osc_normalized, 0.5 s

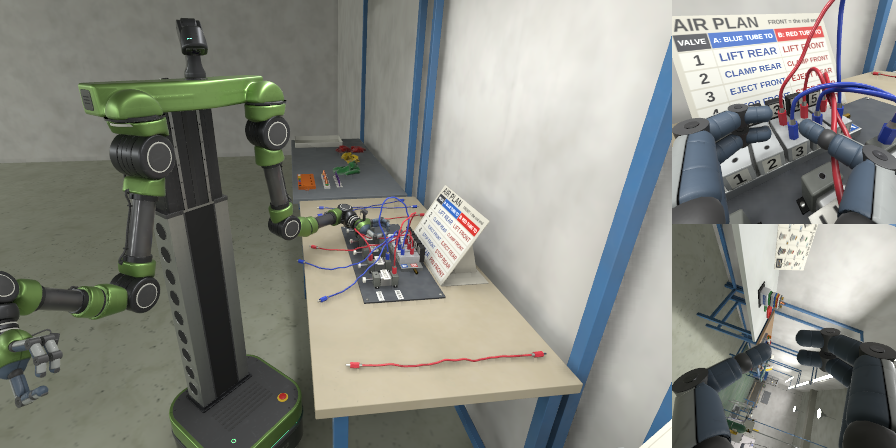R 403 -611 282, 97 18 -16, 8 42 91, 24, tips 0 -21 130, 12 20 130, -12 20 131. L 359 623 116, 93 36 -4, 35 -92 -20, 26, tips 0 23 130, 12 -20 131, -12 -20 130. Base. Camera 1108 -686 804, -57 72 -40, 78 62 0

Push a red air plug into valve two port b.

[-0.002, -0.002, 0.000, 0.000, 0.000, 0.000, 0.62, 0.000, 0.000, 0.000, 0.000, 0.000, 0.000, 0.000, 0.000, 0.000, -0.282, -0.006, 0.347, 0.523, 0.152, 0.059, 0.62, 0.000, -0.016, 0.002, 0.000, 0.000, 0.000, 0.000, 0.000, 0.000, 0.000, 0.000, 0.000]
